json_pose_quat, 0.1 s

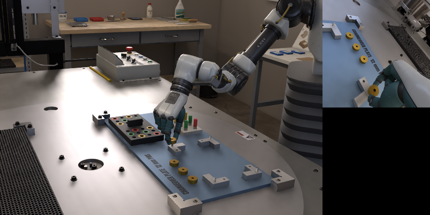R 558 -458 50, 0 0 -100, 96 -26 0, 10, tips 15 28 124, 15 62 125, 7 45 63, -10 43 56, -22 42 51. Base. Camera 1616 -157 533, -90 -29 -33, -32 95 4
{"arm": {"position": [0.558, -0.458, 0.050], "rotation": [0.001, -0.794, -0.607, -0.003], "gripper": 0.010, "thumb": [0.015, 0.028, 0.124], "index": [0.015, 0.062, 0.125], "middle": [0.007, 0.045, 0.063], "ring": [-0.010, 0.043, 0.056], "little": [-0.022, 0.042, 0.051]}, "base": [0.000, 0.000, 0.000]}

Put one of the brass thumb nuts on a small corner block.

{"arm": {"position": [0.557, -0.459, 0.045], "gripper": 0.000, "thumb": [0.016, 0.041, 0.121], "index": [0.018, 0.051, 0.122], "middle": [0.007, 0.045, 0.062], "ring": [-0.011, 0.043, 0.056]}}
